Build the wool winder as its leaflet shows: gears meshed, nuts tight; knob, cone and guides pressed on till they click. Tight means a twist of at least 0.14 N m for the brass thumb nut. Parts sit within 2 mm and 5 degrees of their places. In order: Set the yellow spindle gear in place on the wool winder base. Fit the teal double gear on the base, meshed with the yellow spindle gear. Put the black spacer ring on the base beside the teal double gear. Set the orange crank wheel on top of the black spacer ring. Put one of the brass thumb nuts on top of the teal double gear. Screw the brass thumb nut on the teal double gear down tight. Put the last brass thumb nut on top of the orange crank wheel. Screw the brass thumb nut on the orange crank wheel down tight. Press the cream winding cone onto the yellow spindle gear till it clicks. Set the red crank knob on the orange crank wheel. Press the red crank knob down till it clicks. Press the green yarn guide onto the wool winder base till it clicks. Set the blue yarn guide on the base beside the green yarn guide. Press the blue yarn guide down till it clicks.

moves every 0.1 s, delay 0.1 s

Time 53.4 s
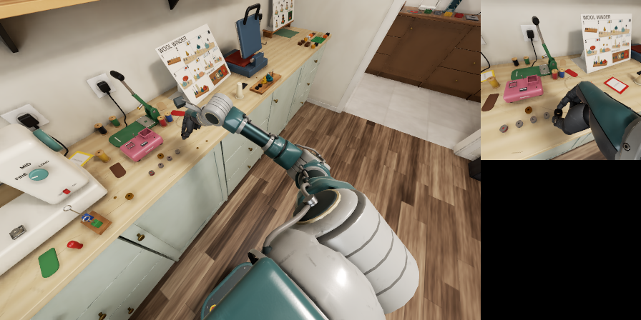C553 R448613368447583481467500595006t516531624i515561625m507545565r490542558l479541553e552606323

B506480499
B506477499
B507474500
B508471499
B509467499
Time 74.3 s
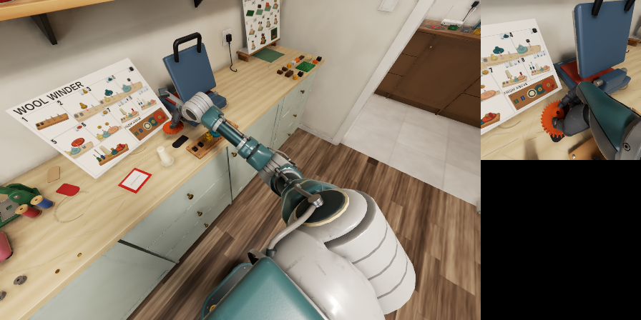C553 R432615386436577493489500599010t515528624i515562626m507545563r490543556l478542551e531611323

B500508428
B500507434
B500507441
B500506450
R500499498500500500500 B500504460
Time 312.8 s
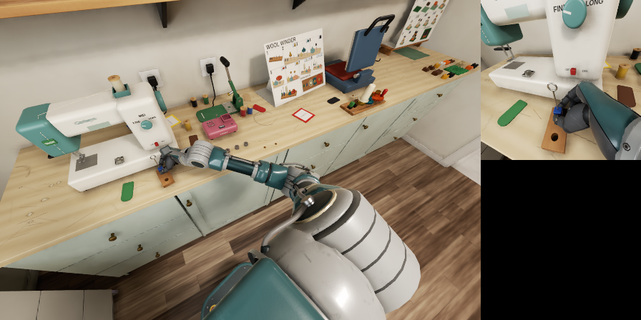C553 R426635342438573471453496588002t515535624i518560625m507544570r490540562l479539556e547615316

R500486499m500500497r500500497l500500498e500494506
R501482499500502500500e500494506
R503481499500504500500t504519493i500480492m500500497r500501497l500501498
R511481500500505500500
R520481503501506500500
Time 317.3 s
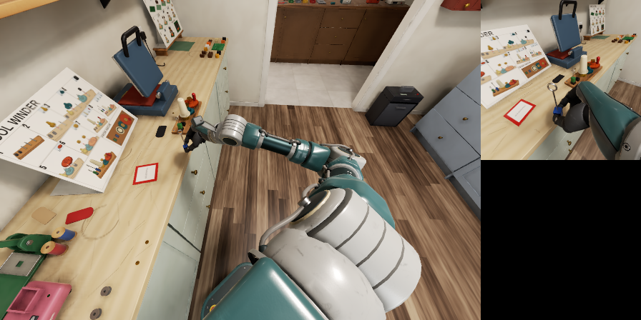C553 R453616354436573478463495593003t516534624i516559625m507545563r490543556l478542551e572598320

hold
R498502511500504500500
R495504525500508499500
R492506536500511499500
R491506542501512500500
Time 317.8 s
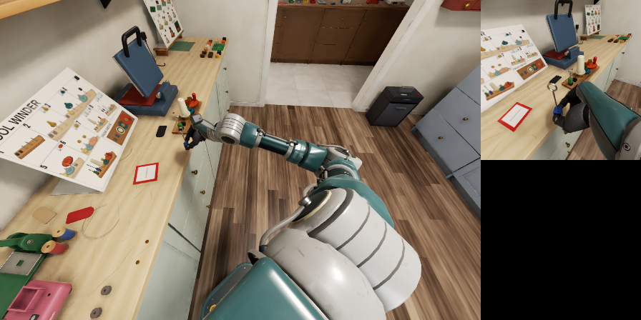C553 R451617362435574483470496595003t516534624i516559625m507545563r490543556l478542551e566601321

R492506545501514500500
R492505548500516500500
R492504550500516500500
R492504550500516500500
R493503547500516500500
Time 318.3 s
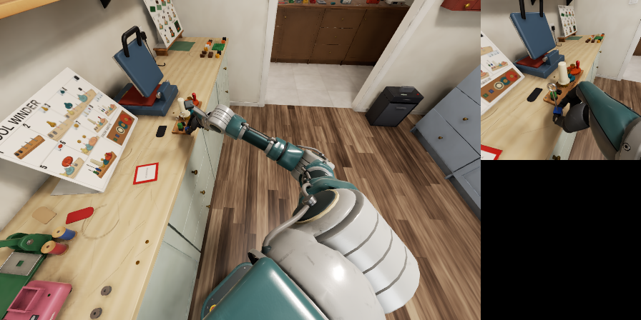C553 R447621388433574500495496600003t516534624i516559625m507545563r490543556l478542551e549606323

R493502542501516501500e466501507
R493505534501514501500
R495508525501511501500
R497506513
hold
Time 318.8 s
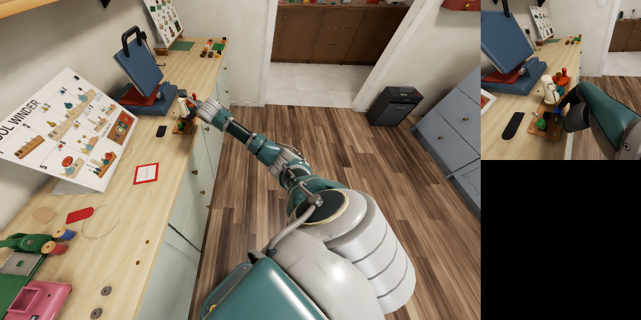C553 R444624407433573515518496598003t516534624i516559625m507545563r490543556l478542551e536607325

hold
R501499498500501500500
R500499499
hold
R498499499
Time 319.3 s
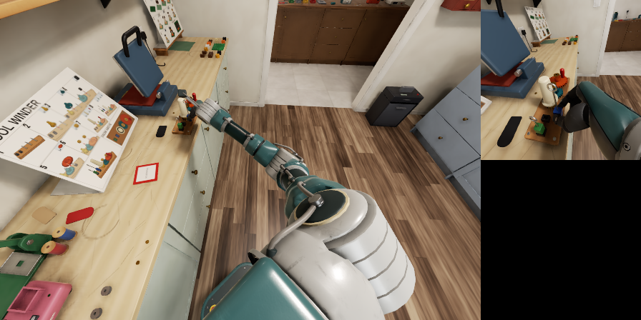C553 R444624408434573516520496598003t516534624i516559625m507545563r490543556l478542551e536607325

R492500499
R484500500
R479502501500499499500
R480503501
R484505500
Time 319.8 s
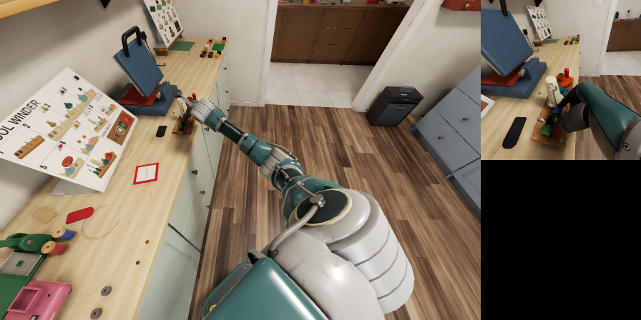C553 R437625409434573516519496598003t516534624i516559625m507545563r490543556l478542551e528607326

R490506500500500500500
R495506501
R498505501
R499504500
R500503500
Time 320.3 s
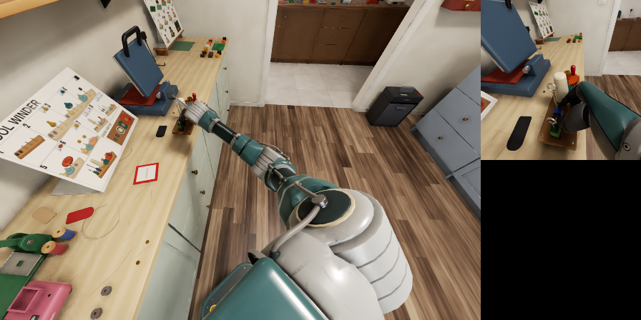C553 R433629410434574515519496598003t515534624i516559625m507545563r490543556l478542551e525607325

R500504499
R500504498
hold
hold
hold
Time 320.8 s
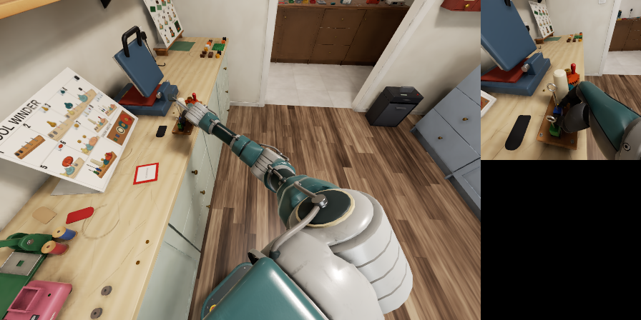C553 R433630410434574515519496598003t516534624i516559625m507545563r490543556l478542551e525607325

hold
R500500499t502529487i506473487
R500501499t503535483i507468483
R500502499t503536482i507467482
R500503499
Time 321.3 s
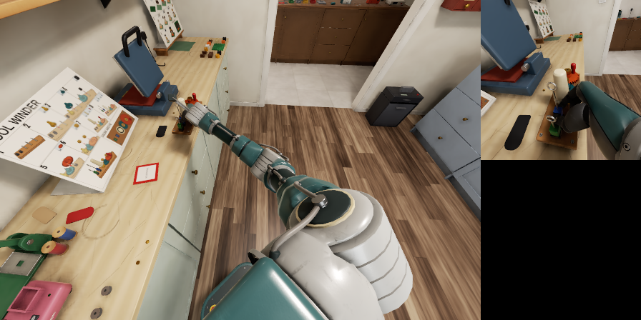C553 R433631410434574515519496598002t516535624i516559625m507545563r490543556l478542551e525607325

R500506499
R500509499
R500511498
R500514499
R499516499
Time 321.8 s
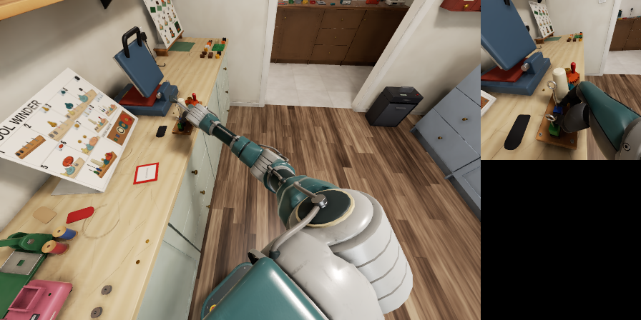C553 R433632411433573515518496598001t517536624i516560625m507545563r490543556l478542551e524608326

R499517499t503535483i507466482
R499518499
hold
hold
R499511498
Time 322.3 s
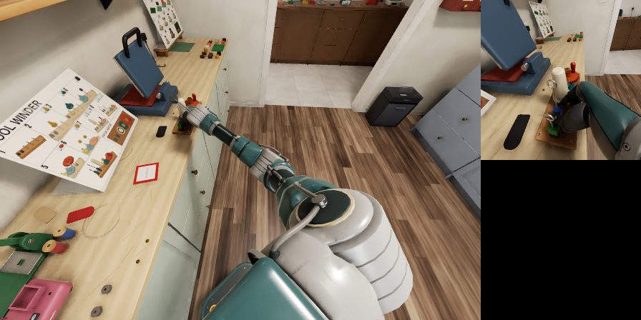C552 R433632411433572515518496598001t519536624i516559625m507545563r490543556l478542551e523608326

R499505498
R498501499
R499498498
R499496498
R499495498e502497503
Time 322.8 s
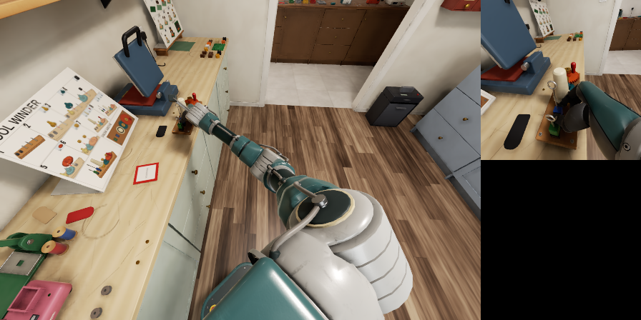C553 R433631410434574515518497598001t516536624i516560625m507545563r490543556l478542551e524608325

hold
hold
hold
R500499499
hold
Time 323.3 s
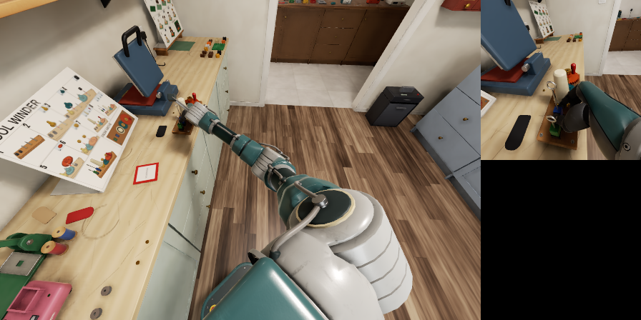C553 R433630410434574515519496598001t516536624i516560625m507545563r490543556l478542551e525607326

R500498499
Rt505535482
R499502498
R500508498
R500512498
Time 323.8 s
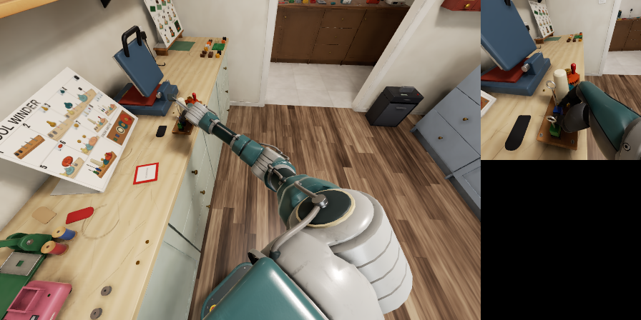C553 R433631410434574515519496598001t517536624i516560625m507545563r490543556l478542551e525607325

R500514499
R499517499
R499520499
Rt502534483
hold
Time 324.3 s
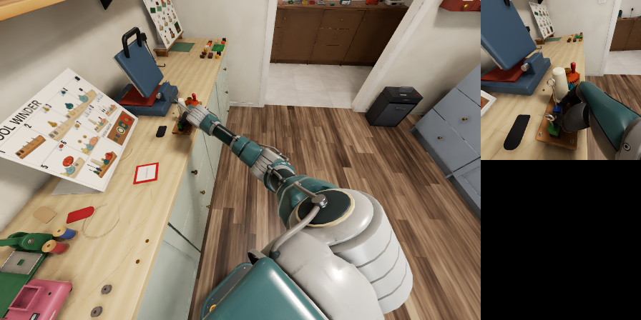C552 R433632411433572515518496598001t519536624i516560625m507545563r490543556l478542551e524608326

hold
R499512498499501498500
R499506498
R498502498
R499498498
R499497498
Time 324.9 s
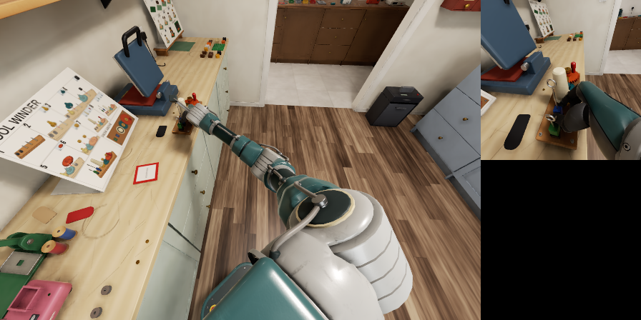C553 R433631410434573515518497598001t517536624i516560625m507545563r490543556l478542551e524607326

R499496498
R499496498
hold
hold
hold
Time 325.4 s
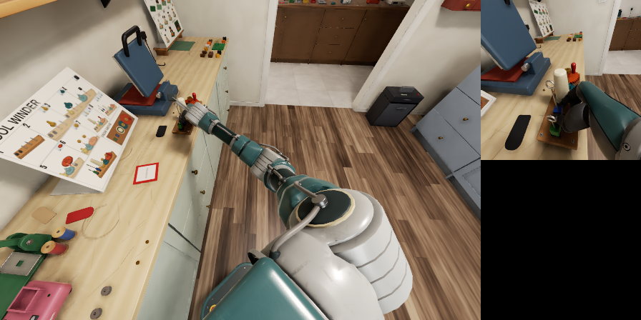C553 R433630410434574515519497598001t516536624i516560625m507545563r490543556l478542551e525607325

hold
hold
R500498498
hold
R500499498t505534482
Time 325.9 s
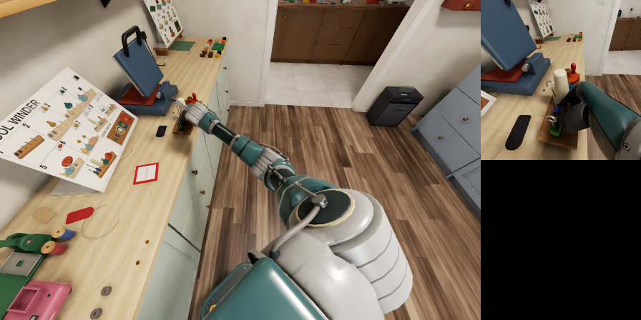C553 R433630409434574515519496598001t516536624i516560625m507545563r490543556l478542551e525607325

hold
hold
R499498498
hold
R499503498
R500509498
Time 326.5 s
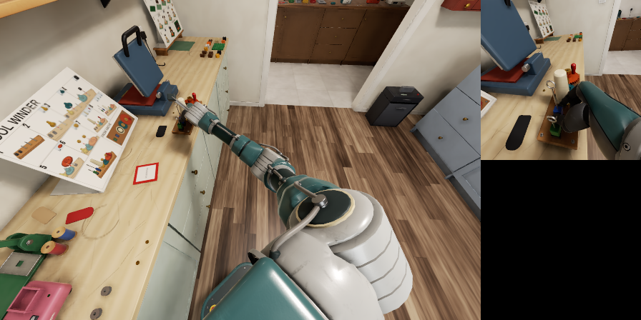C553 R433630409434574515519496598001t517536624i516560625m507545563r490543556l478542551e524607325

R500514498
R500515498
R499519498
R499522498t502533483
R499522498
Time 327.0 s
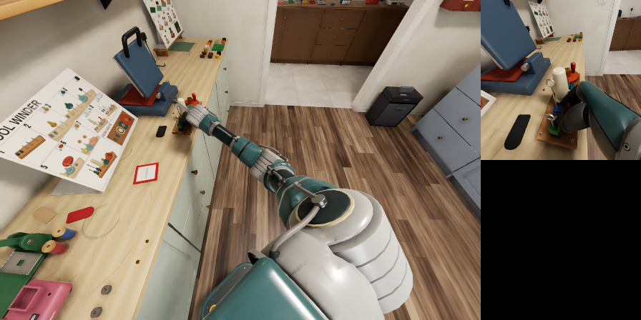C552 R432632411433572516518496598001t519537624i516561626m507545563r490543556l478542551e523608326

hold
hold
R498514498
R498507498
R498502498
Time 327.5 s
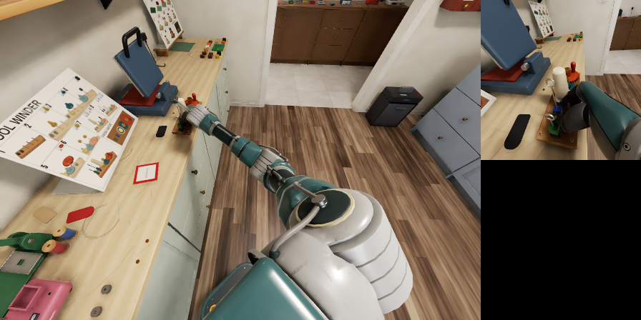C553 R433631410433573515518497598001t518537624i516561626m507545563r490543556l478542551e524608326

R499499498
R499497498e502497502
R499495498
hold
hold
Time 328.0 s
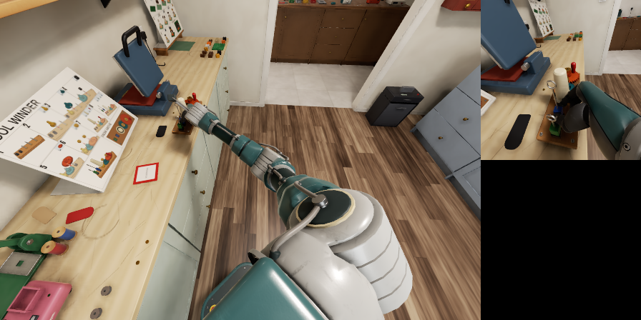C553 R433631409434574515519497598001t516536624i515560626m507545563r490543556l478542551e525607325

hold
R500498498
hold
R500497498
R499498498
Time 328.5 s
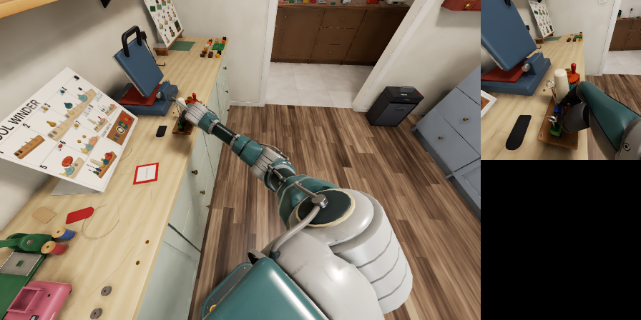C553 R433630409434574515519496598001t516536624i515560626m507545563r490543556l478542551e525607325

R499504498
R500512498
R500517499
R499517499
R499522498
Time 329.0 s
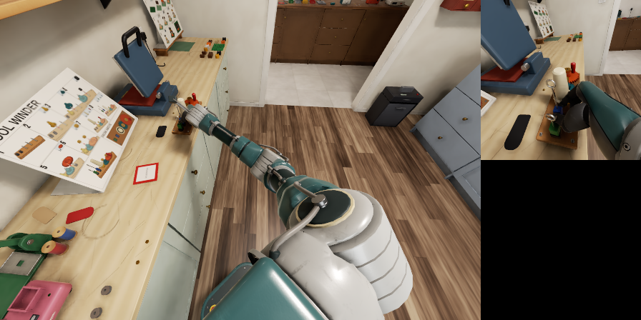C553 R433632410433572516519496598001t518536624i516560626m507545563r490543556l478542551e524608326

R498525498
R498525498
R498525498
hold
hold
R498516498
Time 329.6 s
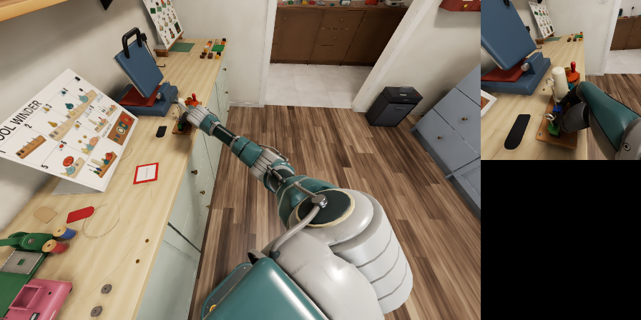C552 R432632411432572515518496598001t520537624i516560626m507545563r490543556l478542551e523608327

R498508498
R497503498
R498499497
R498497497
R498496498
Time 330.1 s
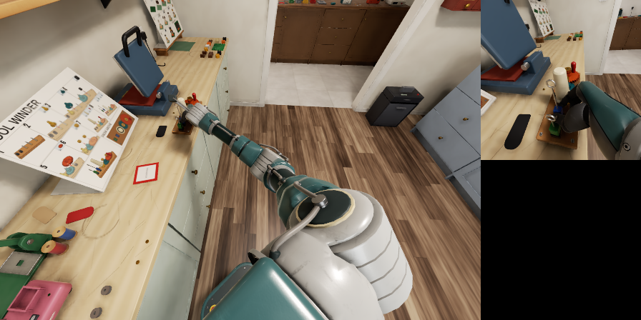C553 R433631410434574515519497598001t517537624i516561626m507545563r490543556l478542551e524607325

R499495498
R499496498
hold
hold
R500497498
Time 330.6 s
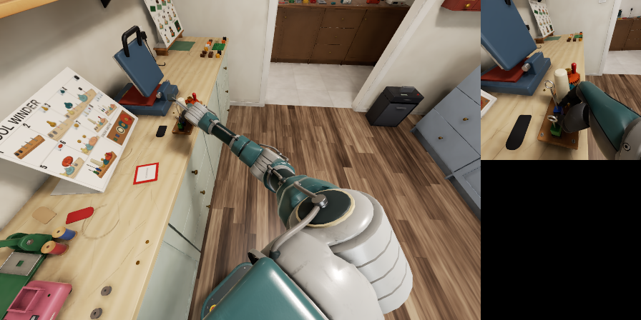C553 R433630409434574515519497598001t516537624i515561626m507545563r490543556l478542551e524607325

R499498498
R499504498
R499512498
R500517498
R499520498
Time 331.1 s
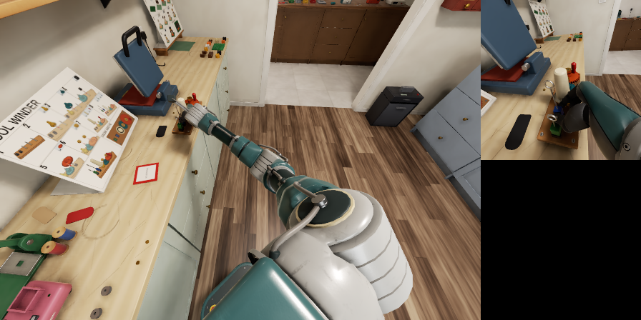C553 R433631410433573516519496598001t517537624i515560626m507545563r490543556l478542551e524608325

R499524498
R498528498
R498528498e499504497
hold
hold
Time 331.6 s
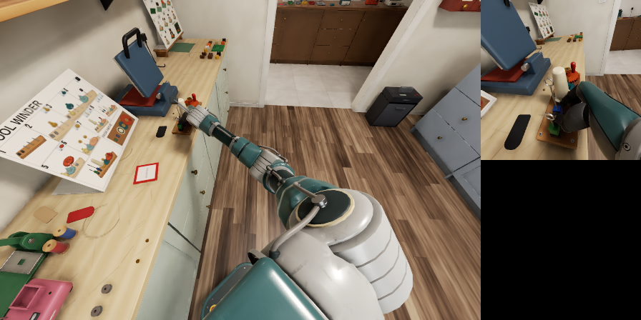C552 R432632411432572515518496598001t520537624i516561626m507545563r490543556l478542551e523608327

hold
R497520498t499529486i506468484
R497513498t499526489i505471487
R498509497t498524490i504473488
R498505497t499522491i504475490
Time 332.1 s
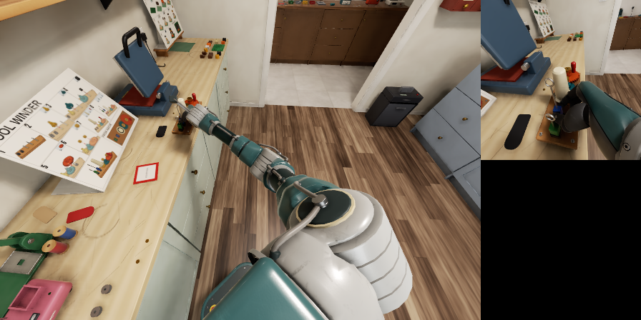C553 R433632411433573515518497598001t519536624i516561626m507545563r490543556l478542551e524607326

R498503497t499522491i503476490
R497500497t499521491i502477490
Rt498520492
Rt498521492i493478490
Rt501521492
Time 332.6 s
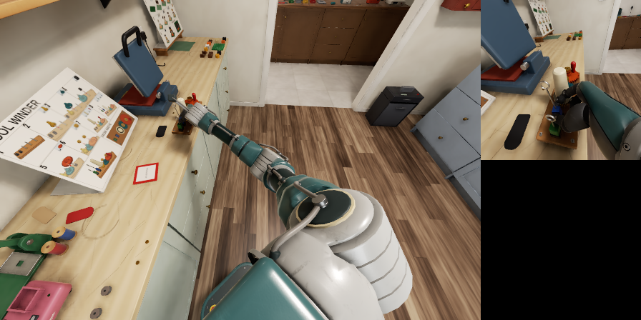C553 R433631410434574515519497598002t518535624i524560626m507545563r490543556l478542551e524607325

Ri495479491
Rt504515494i499482493
R500501497t502505499i502494499
R500500497t502500500i505500500
Rt501499500i504501500
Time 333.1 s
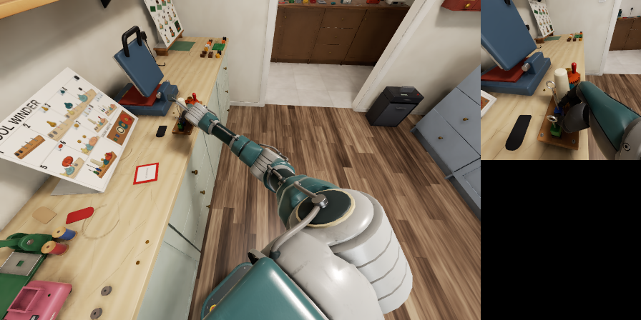C553 R433631410434574515519497598003t516535624i519562626m507545563r490543556l478542551e524607325

R499499497t501498500i502501500
R499496497500501499500t500496500i501501500
R500493497499502499500t500494500i501501499
R500491497498503499500t500494500
R501491498498503499500t500496501i500499500
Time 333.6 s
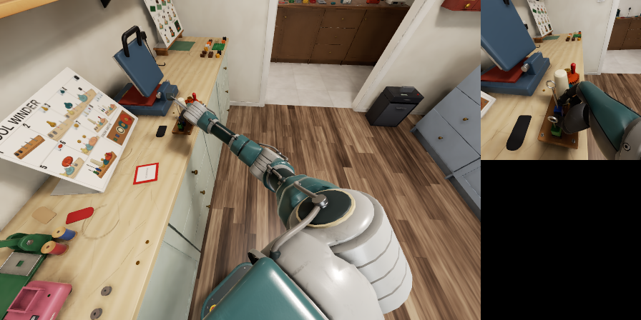C553 R433629409435575515521498598007t515533624i522565626m507545563r490543556l478542551e524607325

R500492498498502499500t500498501i494498500m499499511r500497510l501497509
R499494498t500500501
R499495498500501500500t502505499i496496498
R500496498t503500500i499499500
Rm500500501
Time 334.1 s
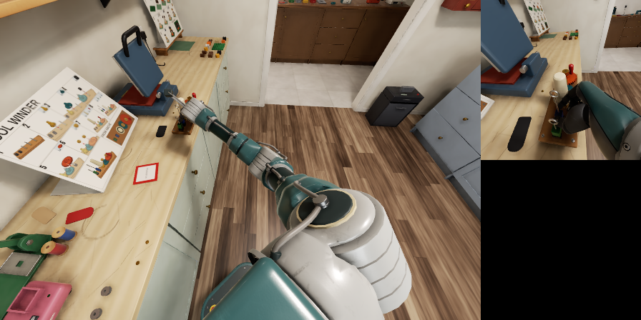C553 R433627409436575516523500597003t512535624i516561625m506544574r490540566l479539560e523606325

Rt504497501
R499498499t504500501i500497500
R498498499t502503501i500494500
Rt502504501i500494500
Rt502505500i500493500
Rt502505500i501493499
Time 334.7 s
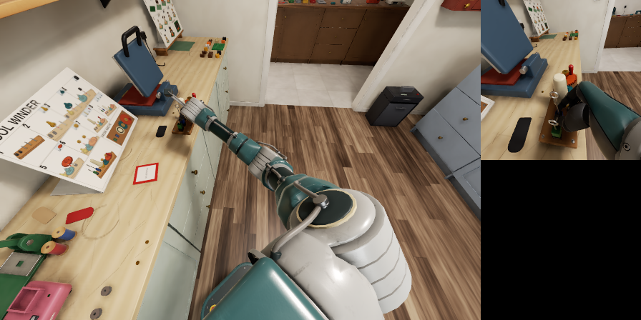C553 R433627409436575516523500597000t513537625i516557626m506543574r490540566l479539560e522606326

hold
Rt502510496i502488495m500500499r500500499l500500499
Rt503520491i504480491m500500497r500500497l500500497
Rt502517493i503483493l501500497
R499499498t501511496i502487495m500500497r500500497
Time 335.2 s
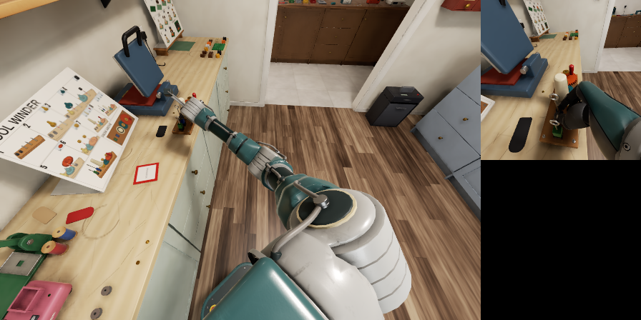C553 R433627409436575516524500597000t515541624i516554626m506544572r490540564l479539558e522606326

Rm500500497r500500497l501501497
Ri503486494m500500497
Rm500500497r500500497l500500498
Rt502512495i503484493m500500497r500501497l500500498
R500500499t502513495m500500497l500500498
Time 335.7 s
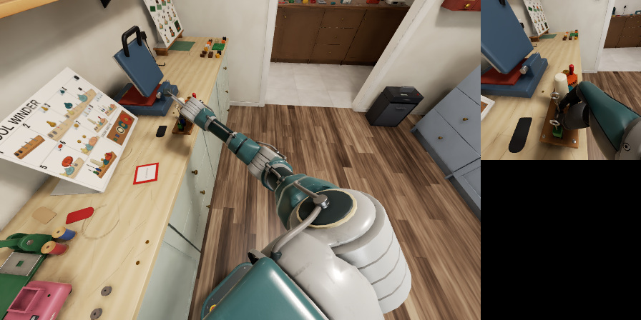C553 R433627409436576516524500597000t515541624i518554626m506544567r490540559l479540554e522606326

R500502499m501500497r500501498l500501498
R501504498m501500497
R502507498
R502510499t502516494i502481492m500501499r499501499l500501499
R501511499t502519492i503477490
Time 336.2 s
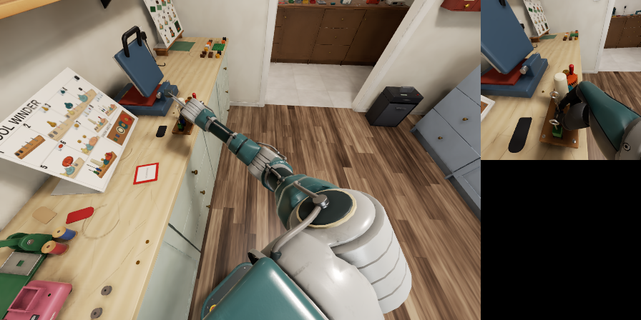C553 R433628410436575516523499597000t516541624i518554626m507544563r490541557l479541552e522607326

R501513499t501523490i503474488r500501499
R501513499t501525488i504471485r500501499
Rt503529485i506469482
Rt503530484i506467481
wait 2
R501514498
R501515498
hold
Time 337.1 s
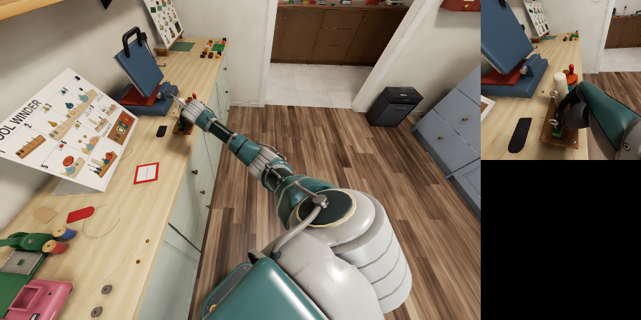C553 R433628411435574517523499597000t516541624i517553626m507545563r490543556l478541551e522607327

hold
R501510499
R500504499
R500501498
R500498498
R500496498
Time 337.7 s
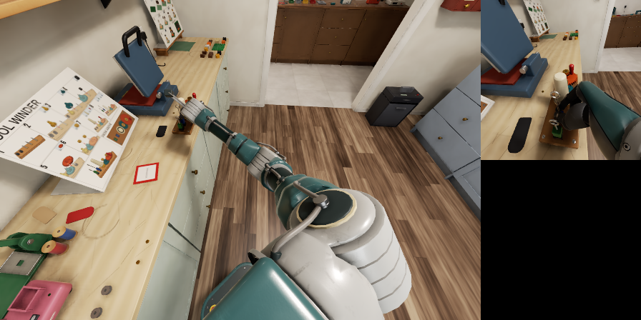C553 R433628410436575516523500597000t516541624i517553626m507545563r490543556l478541551e522606326

R500495498
Rt503523489i505474486m500501499
Rt503524489i505473486
R501495498t504527486i506470483r500501500
Rt504530484i507467481e502496504
hold
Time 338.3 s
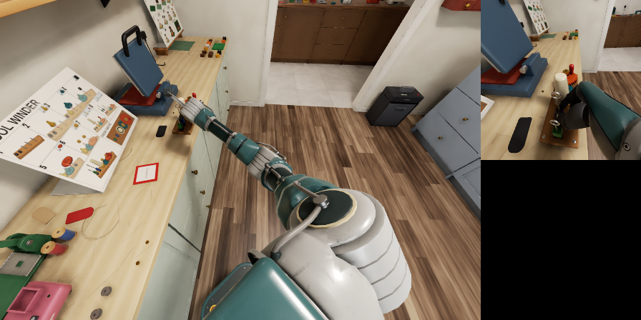C553 R433627409437576516524500597000t515541623i516554626m507546562r490543556l478541551e523606326

hold
R501497498t504529485m500499500
R501498498t503521490i505476487m500499503r500499502l500499501
Rt501505498i501493496r500499503l501499503
R502497498t500493500i499505499m500497508r500498508l501498507
R507491497t500491501i499506500m499499509r500498507l500499505
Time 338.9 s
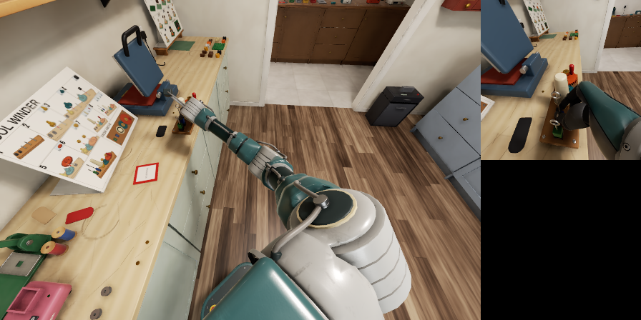C553 R433627409436575516524500597000t515541623i516555625m507544565r490542559l479540553e523606326

R514485495t500494501i499505500
R517482494t500491501i499507500r500500502l500500502
R519480494t500489500i499510500m500500502r500500502
R521476494t500486500i499515500m500500501
R524473493t501484500i500517500l501500501
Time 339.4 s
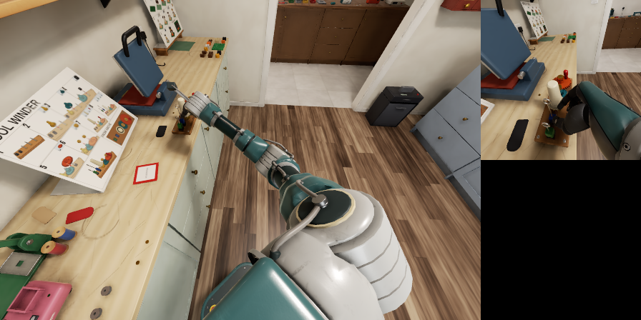C553 R441618408436575516524500597013t515526624i515566625m506544574r490540566l478539559e531605327

R528471492t500484500i500517500
R529470491t500489500
R527473492i500505500e525490504
R522478493
R512487496
